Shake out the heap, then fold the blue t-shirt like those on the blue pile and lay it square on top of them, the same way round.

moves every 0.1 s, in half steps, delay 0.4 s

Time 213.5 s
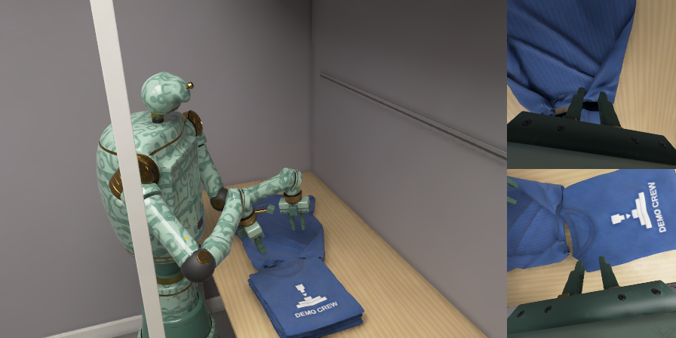C523 R497721588532594511531500405028e454683516 L533734646515599504596486477026e458707657

L499494596510520494500e490506578
L501498595512518495500e491500583
L503500596513518496500e490496587
L504502594513518497500e489490588
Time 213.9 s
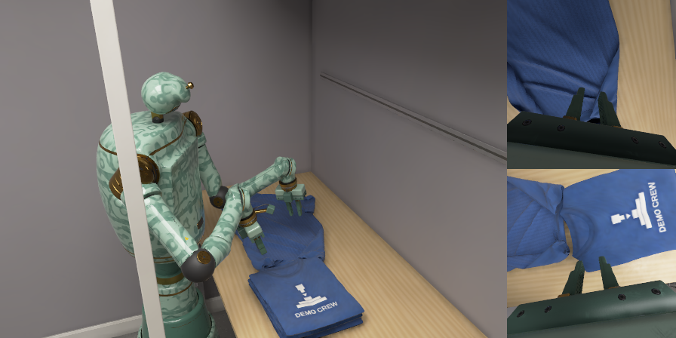C523 R497721588532594511531500405028e454683516 L531730668522597507589483459026e456711673

L506502595513518497500
L508502594513518496500
L508504594512518495500
L509508592512518495500
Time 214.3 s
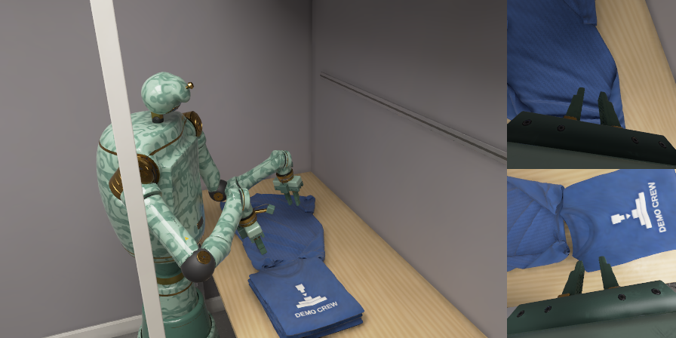C523 R497721588532594511531500405028e454683516 L532729688526596512582484445026e453710691

L511510593513516496500
L514512592513516497500
L516516591511516496500
L516520589512516495500
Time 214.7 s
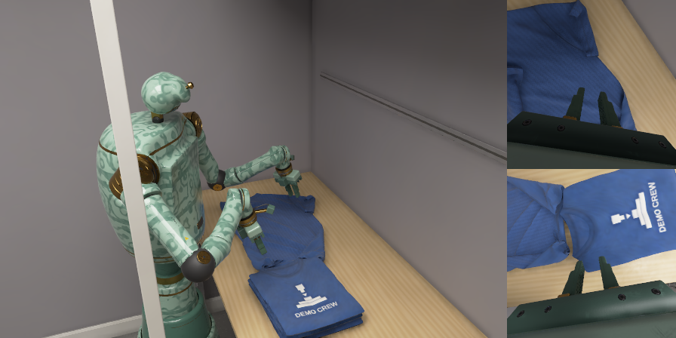C523 R497721588532594511531500405028e454683516 L534730709531594517573488433026e449706708

L516522589512516495500
L516526584512516495500
L515522568509512496500
L510518547506508496500
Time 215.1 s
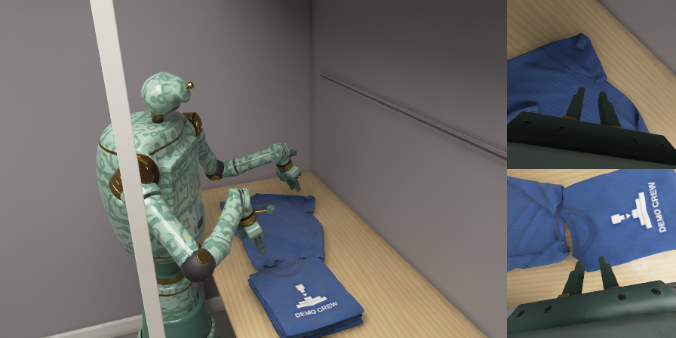C523 R497721588532594511531500405028e454683516 L537734728535591521564493424026e447700720

R498500499 L503510524
L501504507503502499500
hold
L498500499500500500500
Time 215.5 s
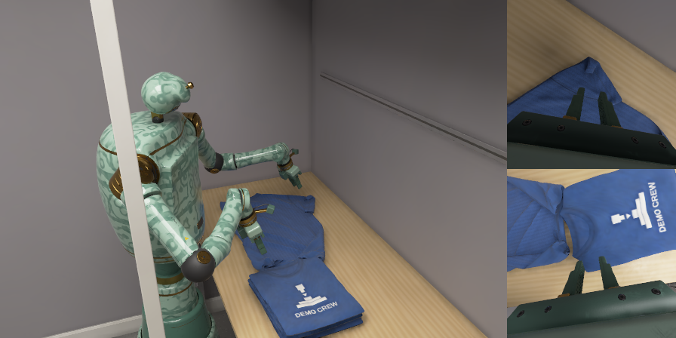C523 R497721588532594511531500405028e454683516 L540738745540589524556497417026e446696726

L498500499
L500500500500500500515
L509506505501502498500
L520516510503504499500
